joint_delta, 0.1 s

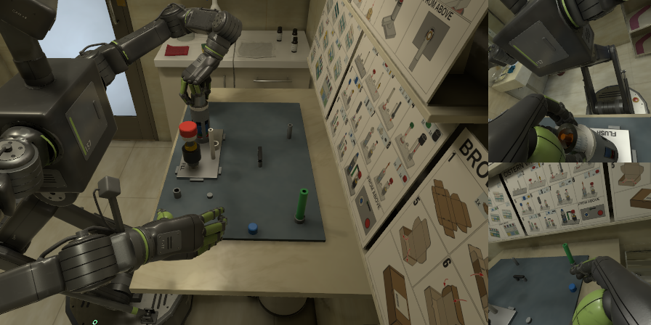R joints 74 98 -67 118 -48 41 -154, 402 -279 180, -1 82 -57, 100 1 -1, 96, tips 15 -12 123, 21 106 124, 4 106 125, -13 107 122, -28 104 102. L joints 109 46 -91 98 142 -100 -86, 356 168 175, 1 0 -100, 83 55 1, 34, tips 17 -20 125, 24 -69 126, 7 -70 125, -10 -41 58, -21 -41 53. Torso joints 342. Base. Camera 518 -675 674, -2 74 -67, 100 2 0

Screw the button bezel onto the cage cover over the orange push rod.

R500500500500501500499500t500500500 L496491504493500490485485t496492498i500503499m500503499r500499500l501500500 B500500500
